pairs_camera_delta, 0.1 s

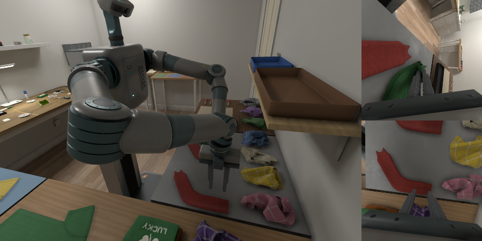R 137 243 640, 6 88 47, 96 8 -27, 38. L 130 88 1090, -18 17 97, -20 -97 13, 7. Camera 1377, -5 -89 -46

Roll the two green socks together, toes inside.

R: position x=+0 y=+0 z=+0 rotation rx=-0.1 ry=+0.0 rz=+0.0 | L: position x=+0 y=+1 z=+0 grip=-3
